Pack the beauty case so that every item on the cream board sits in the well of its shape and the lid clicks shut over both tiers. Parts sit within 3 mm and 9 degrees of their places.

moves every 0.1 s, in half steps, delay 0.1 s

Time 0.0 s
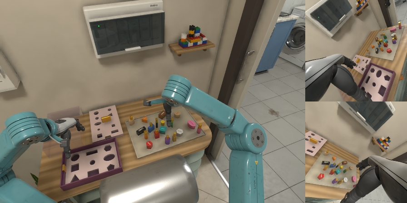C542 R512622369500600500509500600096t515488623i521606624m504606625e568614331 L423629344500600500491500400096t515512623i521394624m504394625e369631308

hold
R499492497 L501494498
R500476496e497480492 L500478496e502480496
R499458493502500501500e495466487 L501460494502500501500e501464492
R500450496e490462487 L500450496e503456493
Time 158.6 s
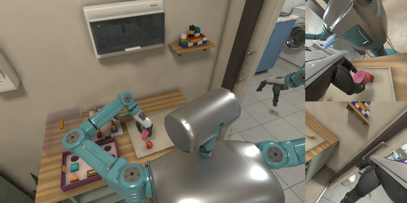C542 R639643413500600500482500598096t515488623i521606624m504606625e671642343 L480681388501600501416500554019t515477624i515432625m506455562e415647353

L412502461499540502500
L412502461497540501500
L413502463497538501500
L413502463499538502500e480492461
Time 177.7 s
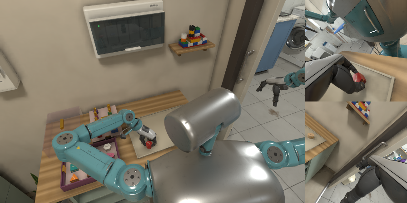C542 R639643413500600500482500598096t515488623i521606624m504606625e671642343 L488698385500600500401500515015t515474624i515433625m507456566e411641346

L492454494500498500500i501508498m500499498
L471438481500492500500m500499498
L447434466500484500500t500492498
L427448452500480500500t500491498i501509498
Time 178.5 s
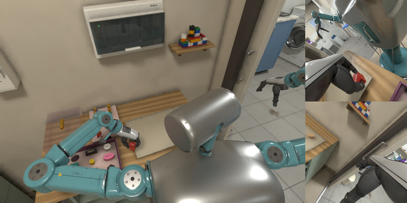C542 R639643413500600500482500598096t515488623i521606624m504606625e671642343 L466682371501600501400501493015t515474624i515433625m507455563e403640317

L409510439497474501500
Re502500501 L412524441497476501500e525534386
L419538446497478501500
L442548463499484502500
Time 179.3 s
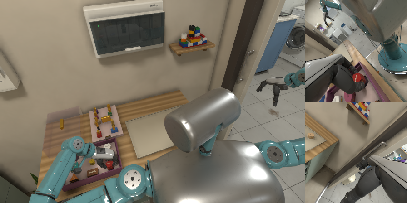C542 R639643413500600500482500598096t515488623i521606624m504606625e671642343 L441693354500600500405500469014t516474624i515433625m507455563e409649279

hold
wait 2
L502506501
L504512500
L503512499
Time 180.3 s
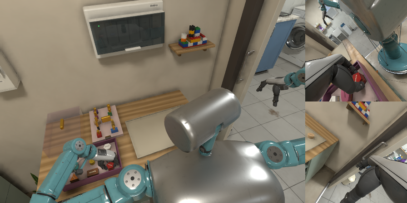C542 R639643413500600500482500598096t515488623i521606624m504606625e671642343 L441697354500600500405500469014t516474624i515433625m507455563e409648279

L500510500
L500506500
hold
hold
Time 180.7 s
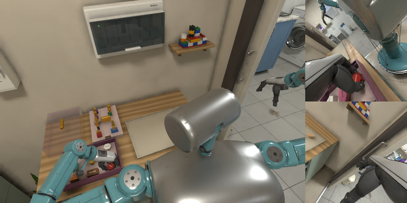C542 R639643413500600500482500598096t515488623i521606624m504606625e671642343 L441699354500600500405500469014t516474624i515433625m507455563e409648279

Lt500495499i501505499
Lt500501500i500501500
Li500499500
Lt500501500i500498500
Lt500501500i500497500
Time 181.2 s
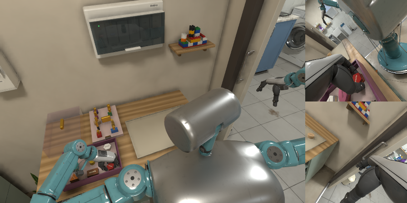C542 R639643413500600500482500598096t515488623i521606624m504606625e671642343 L441699354500600500405500469017t515476624i515432625m507455563e409648279

Lt500502500i500497500
Lt500505500i500493500m500501504
Lt500504500i500493500m500501506
Li500494500m500500506
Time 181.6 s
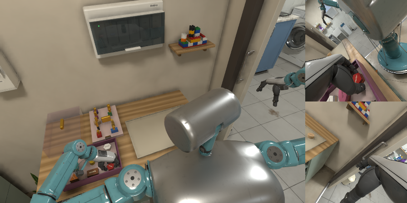C542 R639643413500600500482500598096t515488623i521606624m504606625e671642343 L441699354500600500405500469024t515480624i515426625m507456566e409648279

Lm499500506
Lm499500505
Lm500501504
L503486503m500500502
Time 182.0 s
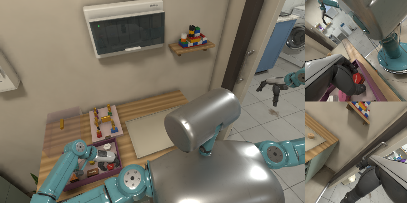C542 R639643413500600500482500598096t515488623i521606624m504606625e671642343 L441699354500600500405500469025t515481624i515425625m506456573e409648279

L507464508
L525448522500498500500i501499500m500500501
L546448545i500502500
L562462563500496500500
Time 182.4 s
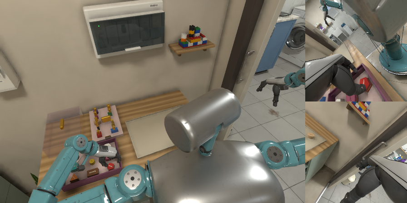C542 R639643413500600500482500598096t515488623i521606624m504606625e671642343 L446689359500600500405500468025t515481624i515424625m506457574e407647286

L571480571500496500500
L575492573501494498500i500501500
L577498574503494499500
L577500574503494499500e495474609
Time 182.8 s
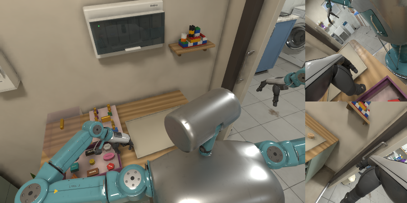C542 R639643413500600500482500598096t515488623i521606624m504606625e671642343 L460687372500600500406500465025t515481624i515425625m506457574e403644301

L577502574e508472615
L576500576502494501500
L576502576500494500500
L576500576501494498500
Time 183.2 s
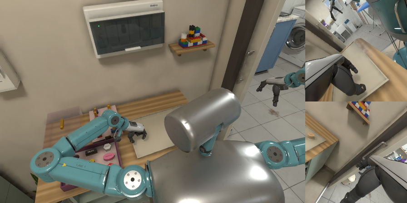C542 R639643413500600500482500598096t515488623i521606624m504606625e671642343 L478687390499600499408499461025t515481624i515425625m506457574e406637332

L576500576
L576502576503494499500
L576502576e554482590
L576502576502494501500
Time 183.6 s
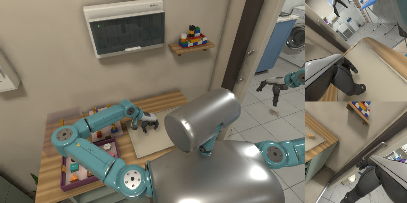C542 R639643413500600500482500598096t515488623i521606624m504606625e671642343 L493687403500600499409500458025t515481624i515425625m506457574e413635348

L576500576502494501500
L576500576503494499500
L575500577503494499500
L575502577e581498563
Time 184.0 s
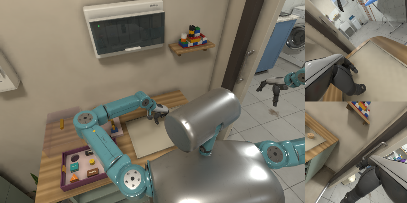C542 R639643413500600500482500598096t515488623i521606624m504606625e671642343 L509686419500600500411500455025t515481624i515425625m506457574e427633366

L575502577502494501500e588500559
L573504577e589506551
L571510576503494499500e591514545
L561518565e581518534
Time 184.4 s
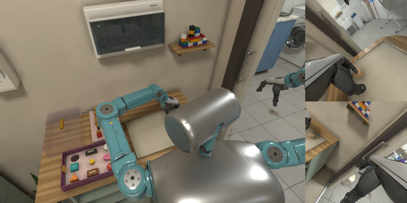C542 R639643413500600500482500598096t515488623i521606624m504606625e672642343 L525687435500600499412499452025t515481624i515425625m506457574e446633378

L543532546502496501500
L523532528
L506518511
L498506504
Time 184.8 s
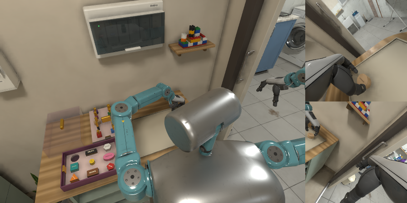C542 R639643413500600500482500598096t515488623i521606624m504606625e672642343 L534692443499600499413499450025t515481624i515425625m506457574e460637384

hold
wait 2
L500500500
Lt500506500i500494500
L500502500
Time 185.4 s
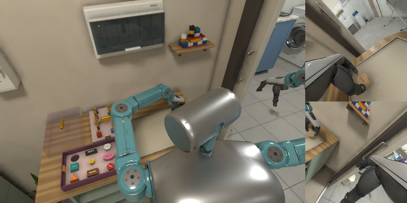C542 R639643413500600500482500598096t515488623i521606624m504606625e672642343 L534693443500600500413500450026t515482624i515424625m506457574e460638384

L500510500
L500520500
L500526500
L500528500
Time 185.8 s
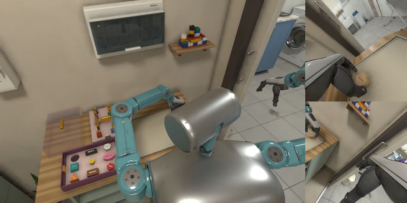C542 R639643413500600500482500598096t515488623i521606624m504606625e672642343 L534695443500600500413500450033t515486624i515420625m506457574e460639384

L500520500
L500510500
hold
hold
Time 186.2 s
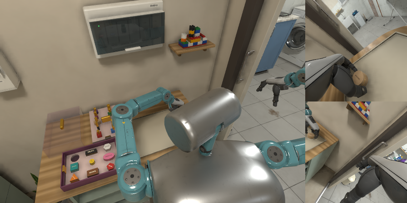C542 R639643413500600500482500598096t515488623i521606624m504606625e672642343 L534699443500600500413500450033t515486624i515420625m506457574e460641384

hold
Lt500494500i500505500
hold
Lt500494500i500505500
Lt500496500i500505500
Lt500496500i500505500
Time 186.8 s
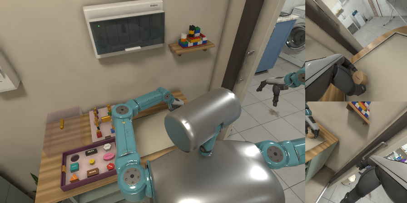C542 R639643413500600500482500598096t515488623i521606624m504606625e672642343 L534699443500600500413500450025t515480624i515425625m506457574e460641384

Lt500501500i500501500
Lt500497499i500504499m500500499
Lt501492499i501507499m500500497
Lt501489498i501510498
Lm500500497
Lt500490498i501511498m500500497
Lm500500497
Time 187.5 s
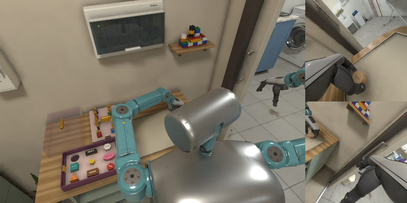C542 R639643413500600500482500598096t515488623i521606624m504606625e672642343 L534699443499600500413500450022t516479624i515427625m506457571e460641384

Lm500500497
Lm500500497
hold
L500496500m500500497
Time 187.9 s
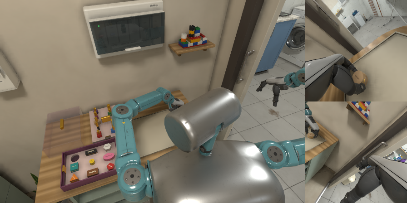C542 R639643413500600500482500598096t515488623i521606624m504606625e672642343 L534699443500600500413500450022t515479624i515427625m506456567e460641384

L500494500
L500480500
L500462500m500499498
L486446492
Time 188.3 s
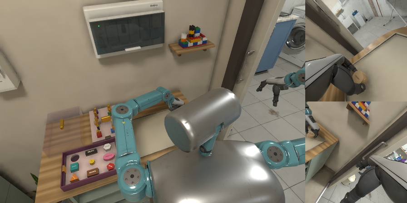C542 R639643413500600500482500598096t515488623i521606624m504606625e672642343 L534697443499600500413500450022t515479624i515427625m506456564e460641384

L461438478500498500500e452458481
L431446467500494500500e426458469
L414468457498494499500e410470457
L406486451498494499500e405484449
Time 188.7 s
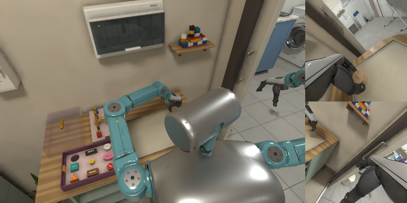C542 R639643413500600500482500598096t515488623i521606624m504606625e672642343 L526685439499600501414500448022t515479624i515427625m506455563e451633381

L402496450498494499500e407494443
L400500449500494500500e412496437
L400502449499494502500
L401500451497494501500
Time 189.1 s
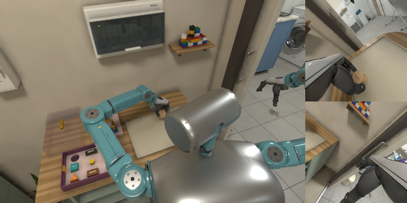C542 R639643413500600500482500598096t515488623i521606624m504606625e672642343 L506684428500600501417501445022t515479624i515427625m506455563e431631369

L402502450497494501500
L400502449498494499500
L400500449498494499500e443510413
L402500450499494502500
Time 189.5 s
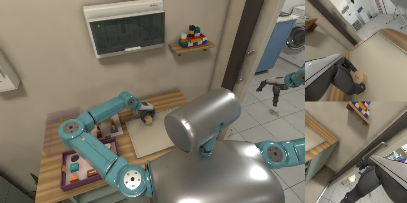C542 R639643413500600500482500598096t515488623i521606624m504606625e672642343 L485684418500600501420501441022t515479624i515427625m506455563e416633352

L404500450499494502500
L402500450498494499500
L401500451498494499500
L402502450497494501500
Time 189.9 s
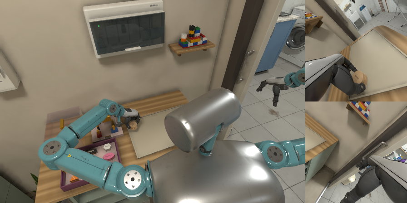C542 R639643413500600500482500598096t515488623i521606624m504606625e672642343 L464684407500600501422501437022t515479624i515427625m506455563e406637333

L402502450499494502500
L401500451499494502500
L401500451500494500500
L404500450500494500500
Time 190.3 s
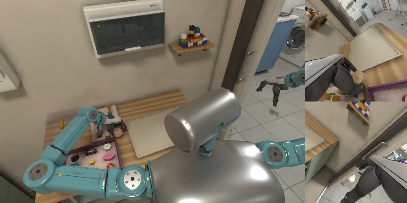C542 R639643413500600500482500598096t515488623i521606624m504606625e672642343 L443684396500600501425500434022t515479624i515427625m506455563e403641314

L404500450497494501500
L401498451497494501500
L401500451499494502500
L402502450500494500500e506512461
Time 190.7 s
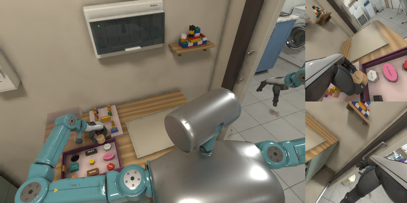C542 R639643413500600500482500598096t515488623i521606624m504606625e672642343 L422684386500600500428500430022t515479624i515427625m506455563e403643301

Re500502504 L404502450500494500500e507514470
L406506451497494501500e505510478
L406516451499494502500e503504484
L423532461499494502500e500502489
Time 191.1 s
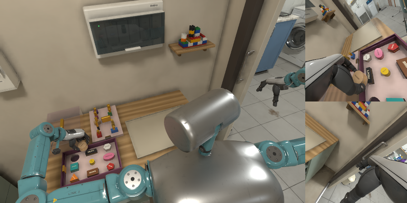C542 R639643413500600500482500598096t515488623i521606624m504606625e671643343 L399685374500600500432501427022t515479624i515427625m506455563e405646293

L457544479e501502494
L484542493e499502497
L495526498e500502500
Le500502500
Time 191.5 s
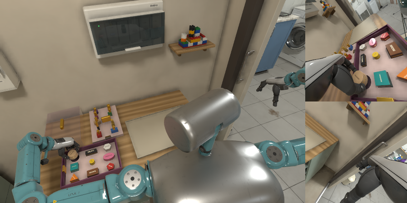C542 R639643413500600500482500598096t515488623i521606624m504606625e671642343 L390692370500600500433500426022t515479624i515427625m506455563e405646292

hold
L502500501
hold
L500500500
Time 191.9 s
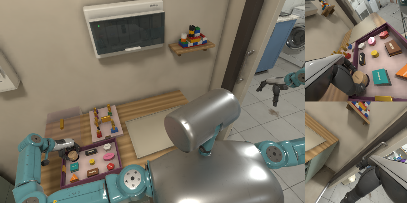C542 R639643413500600500482500598096t515488623i521606624m504606625e671643343 L390693370500600500433500426022t515479624i515427625m506455563e405646292

L500504500
L501510503
L501514503502500501500
L502512501
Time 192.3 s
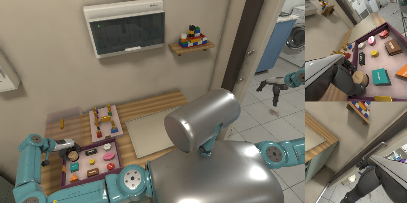C542 R639643413500600500482500598096t515488623i521606624m504606625e671643343 L390694370500600500433500426022t515479624i515427625m506455563e405646292

L501510498
L500512500
L500512500
L500512500
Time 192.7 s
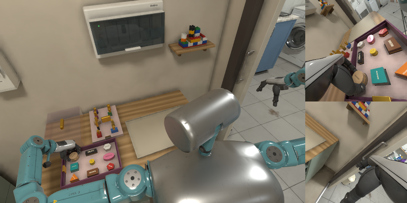C542 R639643413500600500482500598096t515488623i521606624m504606625e671643343 L390697370499600501433500426022t515479624i515427625m506455563e405646292

L500508500
L500504500
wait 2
Lt501495499i501505499
Lt501500500i501500500
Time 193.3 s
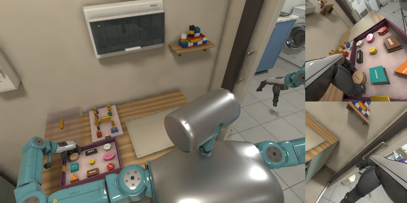C542 R639643413500600500482500598096t515488623i521606624m504606625e671643343 L390699370499600501433500426022t515479624i515428625m506455563e405646292

Lt500501500i500499500
Lt500501500i500498500
Lt500502500i500498500
Lt500503500i500497500
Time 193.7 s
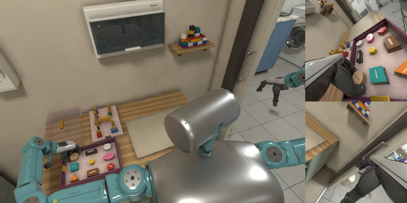C542 R639643413500600500482500598096t515488623i521606624m504606625e671643343 L390699370499600501433500426025t515481624i515425625m506455563e405646292

Lt500507500i500493500m500501504
Lt500507500i500492500m500502507
Lt500504500i500493500m500502507
Lm500500506
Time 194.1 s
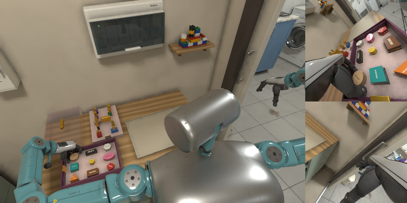C542 R639643413500600500482500598096t515488623i521606624m504606625e671643343 L390699370499600501433500426034t515487624i515418625m506457568e405646292

Li500499500m500499505
Li500502500
L501486503i500503500
L503462503500498500500t500496500i500503500
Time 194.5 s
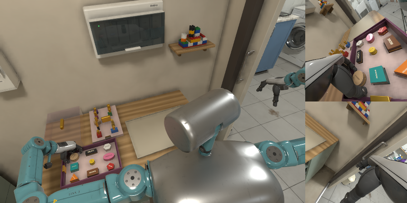C542 R639643413500600500482500598096t515488623i521606624m504606625e671643343 L390698370499600501433500425035t515488624i515418625m506457574e405646292

L507438514500492500500t500499500i500501500
L513422530500484500500
L522424549500476500500t500502500
L529438563498470499500t500501500
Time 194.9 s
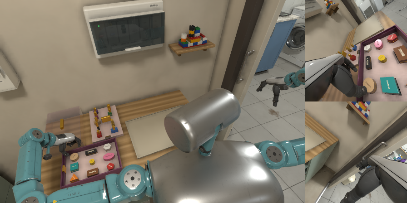C542 R639643413500600500482500598096t515488623i521606624m504606625e671643343 L393683376499600501442500419034t515487624i515419625m506457574e404645294

L532454571500466500500
L533470574500464500500
L533482574501464498500
L533488574501464498500
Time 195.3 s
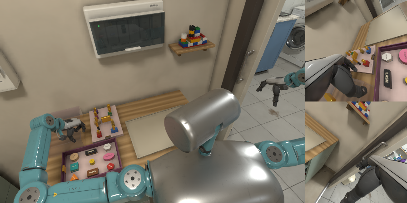C542 R639643413500600500482500598096t515488623i521606624m504606625e671643343 L399676389499600500461499408034t515487624i515419625m506457574e403643300

L533494574502464501500e496486544
L532498571502464501500e497482547
Re499502502 L532500571500464500500e500480553
L533502574500464500500
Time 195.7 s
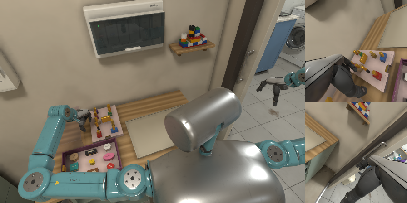C542 R639643412500600500482500598096t515488623i521606624m504606625e672642343 L407675407500600500490500400034t515487624i515419625m506457574e403640313

L532502576502464501500
L532506571503464499500
L532514571501464498500
L532528571500464500500
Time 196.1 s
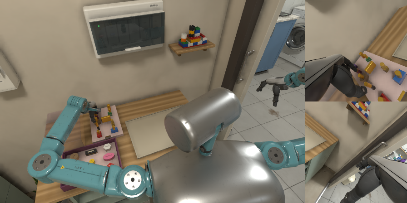C542 R639643413500600500482500598096t515488623i521606624m504606625e671643343 L414676422500600500516500401034t515487624i515419625m506457574e405637328

L528538561502470501500
L518546539502480501500e513500543
L509540519500488500500
L501520507
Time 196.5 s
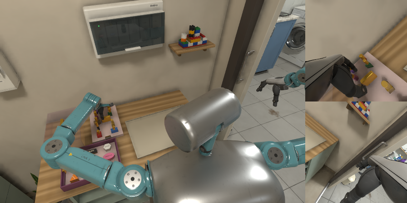C542 R639643413500600500482500598096t515488623i521606624m504606625e671643344 L418685432500600499532500405034t515487624i515419625m506457574e408637338

L500506500
hold
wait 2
Lt500501500i500499500m500500501
Lt500506501i501493501m499499510
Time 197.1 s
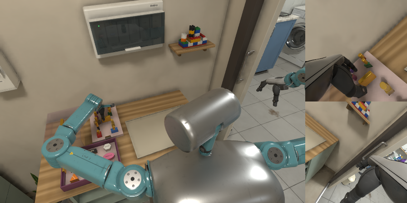C542 R639643413500600500482500598096t515488623i521606624m504606625e671643344 L418686432500600500533500406034t515487624i515419625m506457574e408637338

Lt500513501i504487501m498487533
Lt500521500i505480500m499456547
Lt500514499i506483498m501443537
Lt500511498i505490498m502452515
